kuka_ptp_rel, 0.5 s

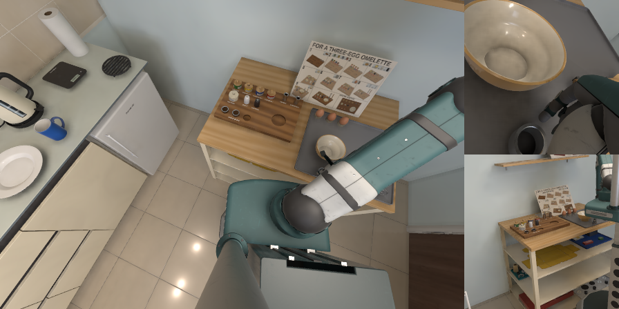R joints 50 49 138 -33 16, 300 -254 898, 2 24 -97, 44 -87 -21, 38, tips 15 11 124, 15 83 125, 7 43 74. Torso joints 800. Base. Camera -2 178 1727, 39 4 -92, 10 -100 0

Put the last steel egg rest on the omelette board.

PTP_REL {A1 0.08, A2 1.70, A3 -0.83, A4 -0.87, A5 -0.07}
GRIP(32.5)
SET_thumb({thumb_x 0.0, thumb_y 4.9, thumb_z 0.0})
SET_index({index_x 0.0, index_y -5.5, index_z 0.0})
